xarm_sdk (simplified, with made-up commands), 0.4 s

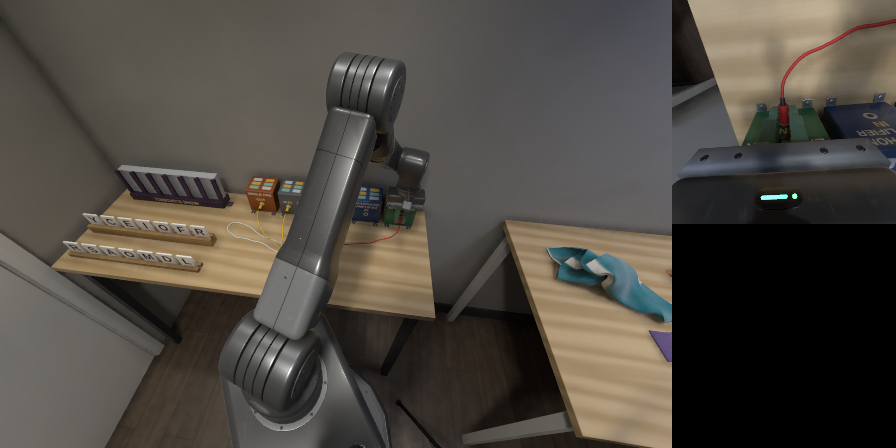R 363 -496 48, 0 0 -100, 56 83 0, 12. Camera -98 -37 721, 60 -29 -75, -43 -90 0
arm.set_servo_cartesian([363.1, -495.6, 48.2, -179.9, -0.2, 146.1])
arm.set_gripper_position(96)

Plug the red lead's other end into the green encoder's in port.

arm.set_servo_cartesian([361.9, -494.6, 48.2, -180.0, 0.2, 146.1])
arm.set_gripper_position(197)
